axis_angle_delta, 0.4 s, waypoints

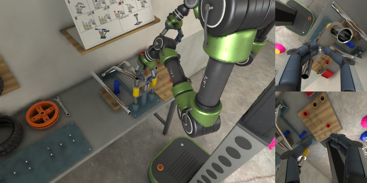R 455 -127 304, 0 0 -100, -54 -84 0, 48, tips 0 -33 145, 12 32 146, -12 32 146. L 396 122 229, -1 -1 -100, 90 44 -1, 15, tips 0 16 145, 12 -17 146, -12 -16 146. Base. Camera -62 656 960, 44 -46 -77, -69 -72 4

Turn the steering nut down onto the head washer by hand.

right position: 0.0 0.0 0.0; gripper: 4.8; thumb: 0.0 0.0 0.0; index: 0.0 0.0 0.0; middle: 0.0 0.0 0.0
left position: 0.0 0.1 0.1; rotation: 0.01 -0.01 1.00 36.9; gripper: 0.3; thumb: 0.0 -0.7 0.1; index: 0.0 0.9 0.0; middle: 0.0 0.3 -0.1
base: 0.0 0.0 0.0
